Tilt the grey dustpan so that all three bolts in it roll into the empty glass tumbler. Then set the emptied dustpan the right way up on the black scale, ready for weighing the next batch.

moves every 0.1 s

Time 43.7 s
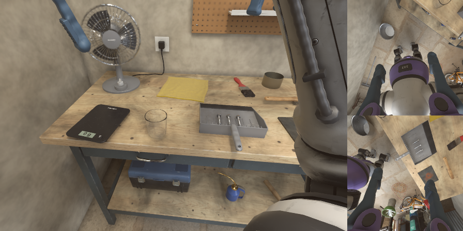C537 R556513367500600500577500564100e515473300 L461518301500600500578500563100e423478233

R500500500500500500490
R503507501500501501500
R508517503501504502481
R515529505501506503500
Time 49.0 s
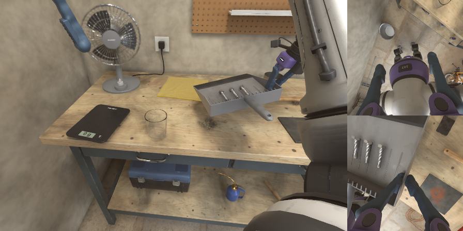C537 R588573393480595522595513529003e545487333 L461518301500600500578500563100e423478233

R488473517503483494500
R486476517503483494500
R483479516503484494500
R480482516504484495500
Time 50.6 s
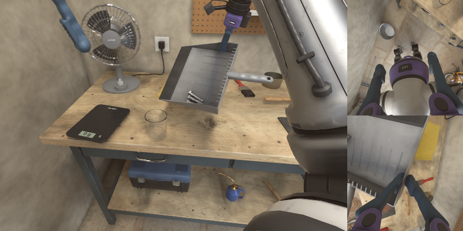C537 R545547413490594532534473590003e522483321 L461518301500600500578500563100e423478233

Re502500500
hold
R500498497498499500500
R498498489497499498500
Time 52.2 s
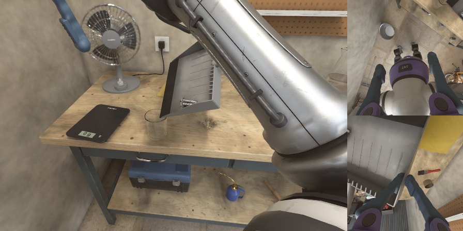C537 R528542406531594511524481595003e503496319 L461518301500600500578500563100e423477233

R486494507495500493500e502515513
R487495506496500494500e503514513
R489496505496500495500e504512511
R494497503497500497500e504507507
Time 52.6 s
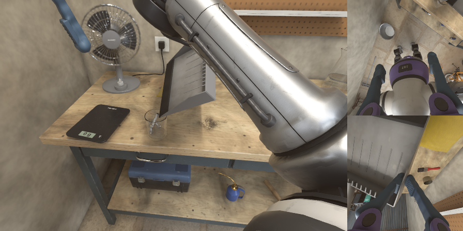C537 R523540408541591507522483596003e503502325 L461518301500600500578500563100e423478233

Re503502502
hold
R500499499
hold
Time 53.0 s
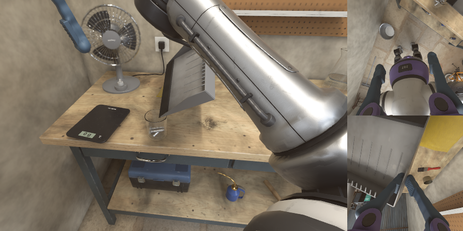C537 R523540408541591506522483596003e504503326 L461518301500600500578500563100e423478233

hold
R492500500499503503500
R482502500498506507500
R474506500498508510500
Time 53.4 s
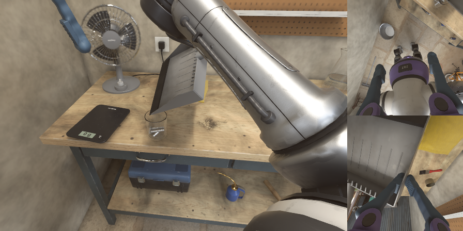C537 R519540409536593504527485595003e505503328 L461518301500600500578500563100e423478233

R468510501498510512500
R466513501498511514500
R465516501498510515500
R464520501498510515500
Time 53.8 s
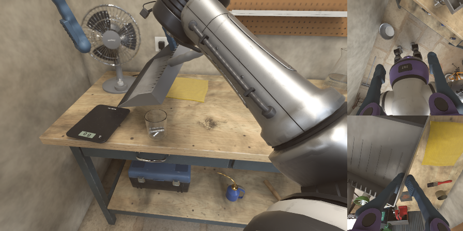C537 R502547409515599497546496589003e509507333 L461518301500600500578500563100e423478233

R464524501498510515500
R464528501498509515500
R463531501499509515500
R463534501500509515500
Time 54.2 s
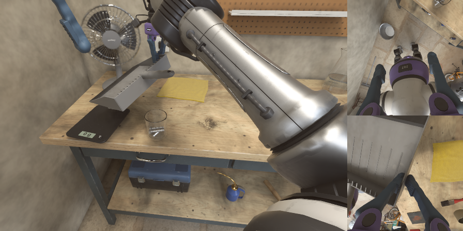C537 R486561410492600495558508581003e508512335 L461518301500600500578500563100e423478233

R464536501500508515500
R466537502500507515500
R467539502499507514500e488520498
R467539502499507512500e490525500
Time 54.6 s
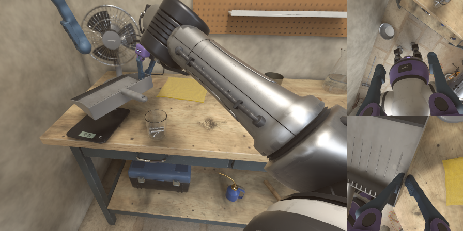C537 R471578410472596497564521573003e503519334 L461519301500600500578500563100e423478233

R467538502499507511500e493527502
R468538502498506509500
R471539502498505507500
R479540501498504504500
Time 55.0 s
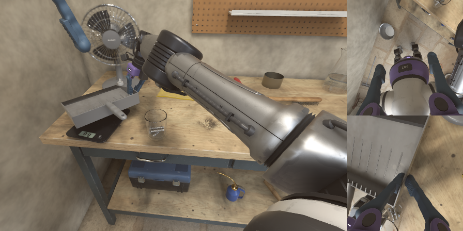C537 R457595411462592497568530567003e502531336 L461518301500600500578500563100e423478233

R488537501499503502500
R495529501500501502500
R498521500
R500514500
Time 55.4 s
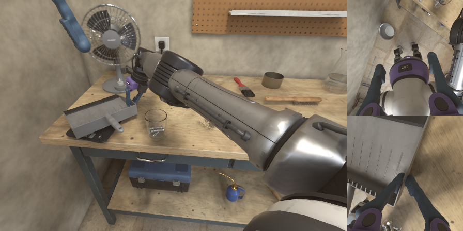C537 R455606411461592498569531566003e504541338 L461518301500600500578500563100e423478233

R500508500
R500503500
hold
hold
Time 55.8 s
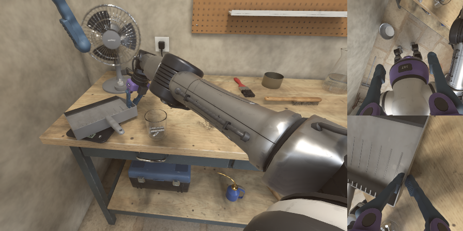C537 R455608411461592498569531566003e504543339 L461518301500600500578500563100e423478233

R500500500499500501500
hold
hold
hold
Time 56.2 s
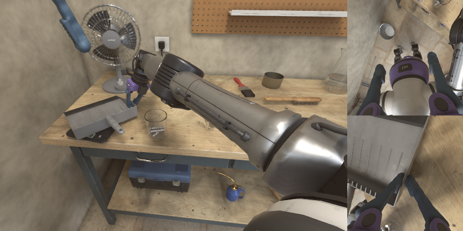C537 R455608411460592498569531566003e504543339 L461518301500600500578500563100e423478233

R500499500499500501500
hold
hold
hold
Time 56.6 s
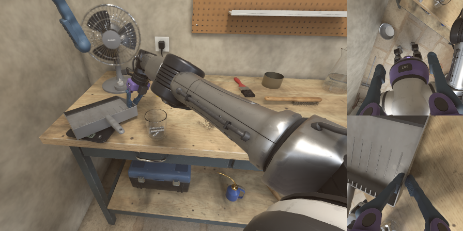C537 R455608411460592497569532565003e505543339 L461518301500600500578500563100e423478233

R500499500500500501518
R500500500501500500500
hold
hold
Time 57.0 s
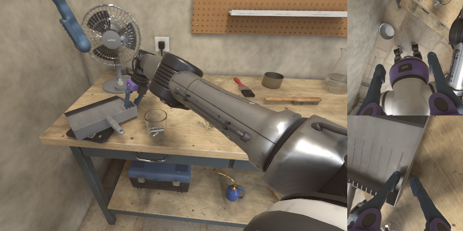C537 R455608411461592498569531566024e504542339 L461518301500600500578500563100e423478233

hold
R501494499
R502483498500500499540
R504469497501500499540
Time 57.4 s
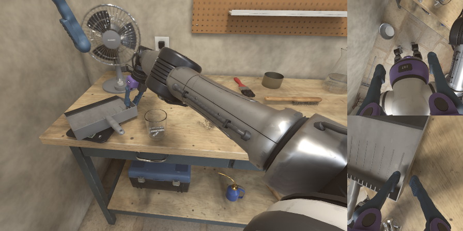C537 R456603411461592498569530566026e502539337 L461518301500600500578500563100e423478233

R507458496500500500540
R510453496500500500531
R512452497
R511457497
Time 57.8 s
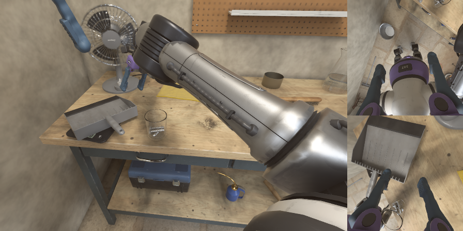C537 R460582410461592499569530566065e499525333 L461518301500600500578500563100e423478233

R509466498
R506479499
R503492500
R501499501
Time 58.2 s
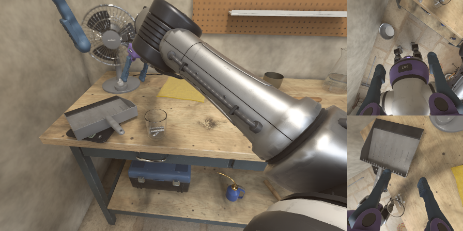C537 R462575409461592499569530566065e500519331 L461518301500600500578500563100e423478233

hold
hold
hold
hold
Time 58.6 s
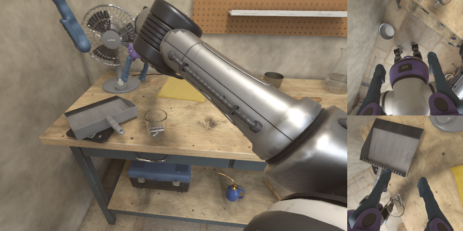C537 R462575409461592499569530566065e500519332 L461518301500600500578500563100e423478233

hold
hold
hold
hold
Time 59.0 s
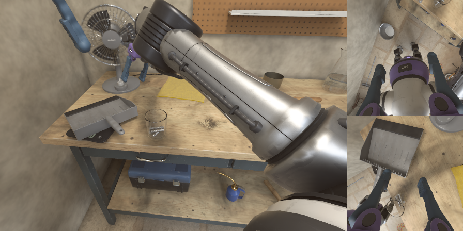C537 R462575409461592499569530566065e500519332 L461518301500600500578500563100e423478233

done
